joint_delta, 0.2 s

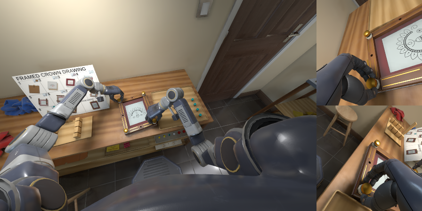R joints 21 14 -33 99 44 -98 -68, 380 -56 857, 1 0 -100, -2 100 0, 25, tips 15 27 124, 24 67 125, 6 67 125, -10 41 64, -22 39 59. L joints 36 62 -79 55 92 -60 -59, 594 159 855, 0 0 -100, -40 92 0, 17, tips 15 -30 124, 24 -62 126, 7 -63 125, -10 -43 56, -22 -42 51. Torso joints 619. Base. Head -13 57. Camera 101 -16 1467, 52 -12 -84, -22 -97 0

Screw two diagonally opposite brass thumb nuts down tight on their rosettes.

R474589474405580424354492t500504500i500495500m501496500r500500502l500500501 L398540536318597355212485t499489497i499507498m500505498r500501500l500500500 B500500500 E500500
